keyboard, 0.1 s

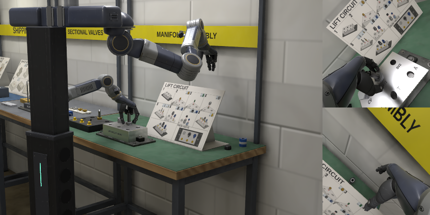R 215 220 2222, 0 100 0, 62 0 79, 96, tips 15 -12 123, 24 105 124, 6 106 125, -10 40 66, -21 39 60. L -163 484 2245, 0 100 -1, -92 0 -39, 41, tips 15 -19 124, 24 -75 125, 6 -75 126, -10 -40 66, -21 -39 59. Base. Camera 571, 0 18 98, 100 0 0

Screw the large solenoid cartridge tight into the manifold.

L> q10
